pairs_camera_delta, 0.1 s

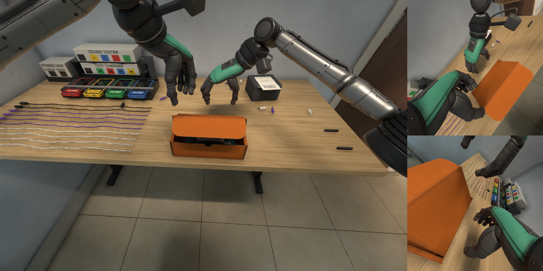R 56 -117 528, 2 61 79, -99 -7 9, 68, tips 15 5 124, 21 88 125, 4 89 125, -13 89 122, -28 91 109. L -52 -101 386, 2 80 60, -41 56 -72, 52, tips 15 -14 125, 21 -80 126, 4 -80 126, -13 -81 122, -27 -83 109. Base. Head 0 31. Camera 1196, 0 -71 -71

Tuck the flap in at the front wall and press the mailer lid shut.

R: position x=+0 y=+0 z=+0 rotation rx=+0.1 ry=-0.2 rz=+0.1 grip=+1 thumb thumb_x=+0 thumb_y=+0 thumb_z=+0 index index_x=+0 index_y=+0 index_z=+0 middle middle_x=+0 middle_y=+0 middle_z=+0 ring ring_x=+0 ring_y=+0 ring_z=+0 little little_x=+0 little_y=+0 little_z=+0 | L: position x=+31 y=+2 z=-6 rotation rx=-1.5 ry=-10.6 rz=-5.7 grip=+1 thumb thumb_x=+0 thumb_y=+0 thumb_z=+0 index index_x=+0 index_y=-1 index_z=+0 middle middle_x=+0 middle_y=-1 middle_z=+0 ring ring_x=+0 ring_y=+0 ring_z=-1 little little_x=+0 little_y=+0 little_z=+0 | base forward=+0 left=+0 turn_left=+0.0
